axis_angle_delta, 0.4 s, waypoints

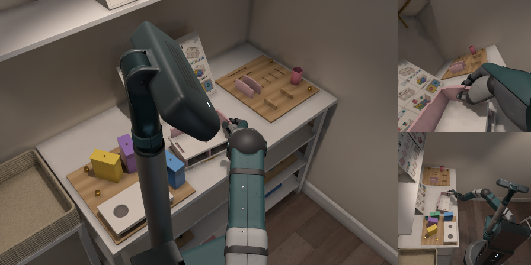R 390 689 898, -19 90 -40, 98 17 -7, 3, tips 15 38 125, 20 56 126, 5 57 125. Base. Camera -162 -244 1980, 29 62 -73, 91 -42 0

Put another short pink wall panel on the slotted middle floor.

position: 0.0 0.0 -0.5; rotation: 0.13 -0.28 -0.95 0.1; gripper: 0.0; thumb: 0.2 1.5 -0.5; index: 0.0 -1.2 -0.4; middle: 0.0 -0.6 -0.3
